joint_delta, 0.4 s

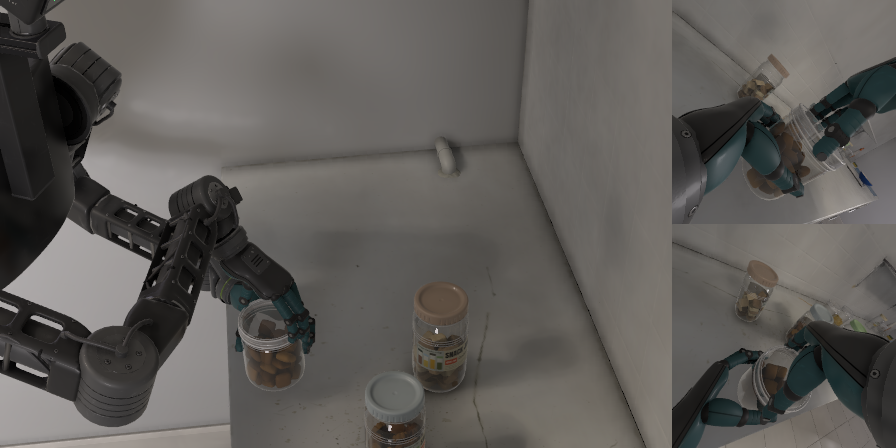R joints 71 1 -91 104 36 -105 106, 401 127 163, -1 0 -100, 99 -16 -1, 96, tips 15 -9 124, 21 103 125, 4 104 125, -12 100 123. L joints -36 13 -5 122 95 -15 -3, 398 131 104, 44 -89 -14, -90 -44 1, 91, tips 13 9 123, 21 -96 125, 4 -97 125, -13 -96 122. Torso joints 484. Base. Camera 981 -1034 1349, -29 73 -61, 94 35 -3

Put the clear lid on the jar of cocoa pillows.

R585390446338716403846486t500517503i499489503m500497500r500497501 L499501500503500503503485t502457501i500525500m500515499r501506500 T499 B500500500
